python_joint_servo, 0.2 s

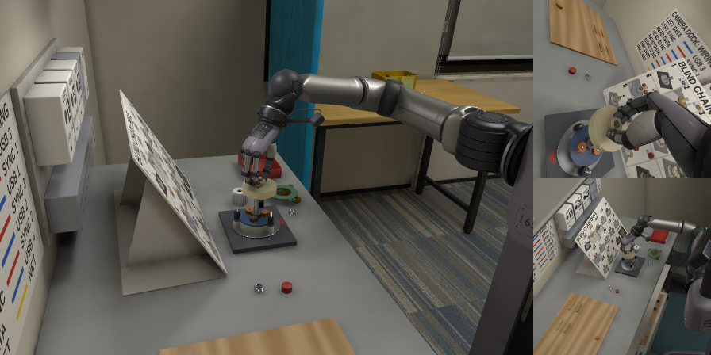R joints 86 103 105 102 -74 -65 -21, 408 -429 139, 0 0 -100, 95 31 0, 17, tips 13 24 104, 20 54 105, 5 53 105, -8 36 47. Torso joints 660. Base. Camera 872 263 546, -51 -74 -43, -83 56 4
arm.servo_j([1.495, 1.800, 1.830, 1.780, -1.299, -1.141, -0.358])
arm.gripper.move(0.017)
arm.move_thumb(0.013, 0.024, 0.104)
arm.move_index(0.020, 0.054, 0.105)
arm.move_middle(0.005, 0.053, 0.105)
arm.move_ring(-0.008, 0.036, 0.047)
torso.move(0.660)
base.move(0.000, 0.000, 0.000)

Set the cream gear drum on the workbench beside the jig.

arm.servo_j([1.500, 1.727, 1.829, 1.873, -1.332, -1.117, -0.275])
arm.gripper.move(0.002)
arm.move_thumb(0.014, 0.036, 0.101)
arm.move_index(0.019, 0.047, 0.103)
arm.move_middle(0.005, 0.047, 0.103)
base.move(0.000, 0.000, -0.001)
